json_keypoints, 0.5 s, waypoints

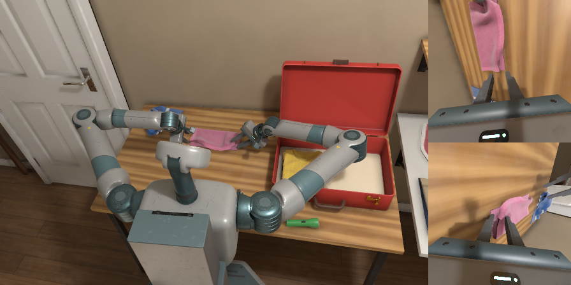R 607 -70 793, 26 67 -69, 25 65 72, 31. L 584 160 847, 50 -3 -87, -86 7 -50, 34. Base. Camera -574 -287 2050, 67 18 -72, 15 -98 -11
{"right": {"points": [575.4, -150.5, 876.6, 600.6, -86.6, 774.9, 613.4, -53.5, 811.7]}, "left": {"points": [523.5, 163.4, 951.0, 560.2, 161.7, 833.6, 607.1, 157.9, 860.9]}, "base": [0.0, 0.0, 0.000]}

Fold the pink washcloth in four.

{"right": {"points": [576.7, -145.8, 874.3, 601.9, -81.9, 772.6, 614.8, -48.9, 809.4]}, "left": {"points": [586.5, 156.2, 942.1, 588.3, 156.8, 819.0, 641.1, 152.6, 831.8]}, "base": [0.0, -0.1, 0.000]}
